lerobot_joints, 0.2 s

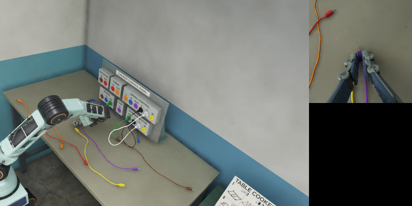R joints 34 35 36 99 29 62 -114, 512 131 30, -6 70 -71, 100 10 1, 10. Torso joints 150. Base. Camera -176 -845 1072, 68 47 -57, 66 -72 20
{"j1.pos": 34.3, "j2.pos": 34.7, "j3.pos": 36.2, "j4.pos": 98.7, "j5.pos": 28.5, "j6.pos": 61.9, "j7.pos": -113.6, "grip.pos": 7, "t1.pos": 149.8, "forward.pos": 0.0, "left.pos": 0.0, "turn_left.pos": 0.0}

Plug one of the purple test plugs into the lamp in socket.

{"j1.pos": 35.1, "j2.pos": 32.2, "j3.pos": 36.6, "j4.pos": 98.5, "j5.pos": 29.7, "j6.pos": 63.1, "j7.pos": -111.7, "grip.pos": 0, "t1.pos": 149.8, "forward.pos": 0.2, "left.pos": 0.0, "turn_left.pos": 0.0}
